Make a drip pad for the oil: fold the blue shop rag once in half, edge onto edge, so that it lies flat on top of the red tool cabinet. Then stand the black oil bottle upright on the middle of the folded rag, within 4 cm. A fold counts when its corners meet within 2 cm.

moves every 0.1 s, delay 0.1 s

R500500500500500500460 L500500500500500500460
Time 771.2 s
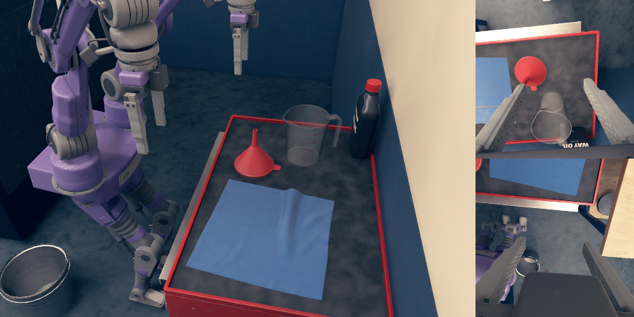C539 R457608398500600500481500402080e398591463 L498615490500600500519500598080e431602541

R501503499500498500460 L500502498500498500460
R502507498500494500460 L499505495500494500460
R504514497500489500461 L498510492500490500472
R506521495500484500500 L498514488500485500500
R507528493500479500500 L498520483500479500500
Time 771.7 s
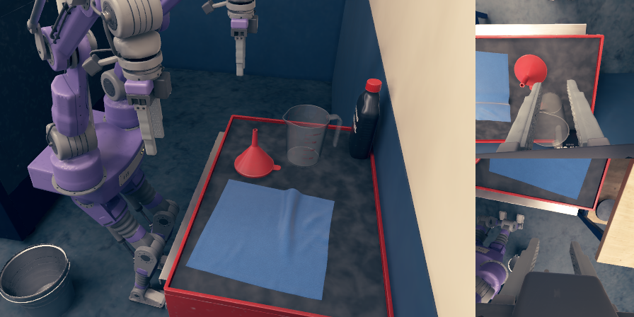C539 R458613397500600500494500400036e397591464 L498619488500600500507500600034e429600543

R510535491500474500500 L497525478500474500500
R511541490500470500500 L496530473500470500500
R512544490500468500500 L496534470500469500500
R513545490500468500500 L495538467500468500500
R513547489500468500500 L495541465500468500500
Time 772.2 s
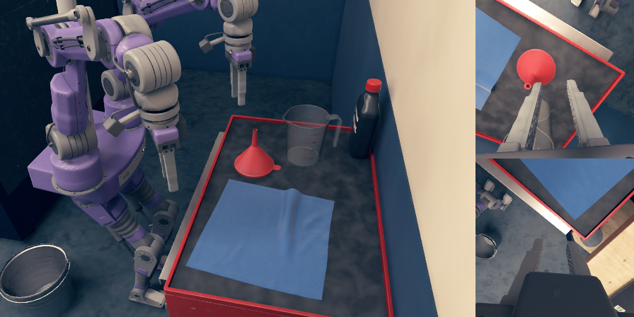C539 R464634392500600500546500411033e395589467 L496635474500600501455500589034e425598542

R513547489500469500500 L495542463499469500500
R513545489500471500500 L495542462499471500500
R512542490500474500500 L495542463500473500500
R511540491500476500500 L495541464500475500500
R510535492500480500500 L495536467500479500500
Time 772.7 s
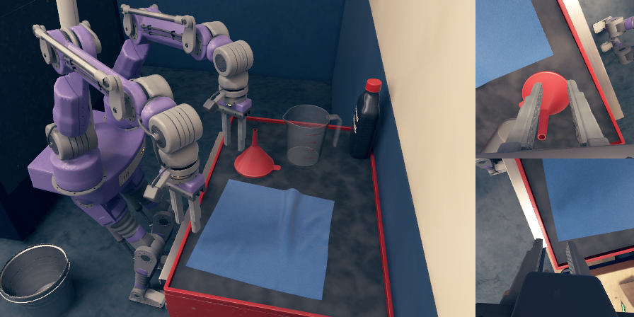C539 R471659387500600500586501449033e400592463 L493659453500600500415500552034e427604533

R509529493500484499500 L496530473500483500500
R506521495500488499500 L497523480499487500500
R503513497499492500500 L499516487499492500500
R502507499499496500500 L499508493500496500500
R501503500500499500500
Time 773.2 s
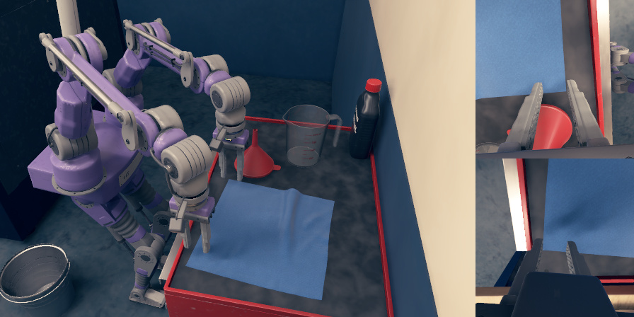C539 R475672384500600500596500472033e404595459 L492672441500600500404500529034e429611525

hold
L500500500
hold
R500503500 L500503500
R500508500 L500508500
R500513501 L500513500
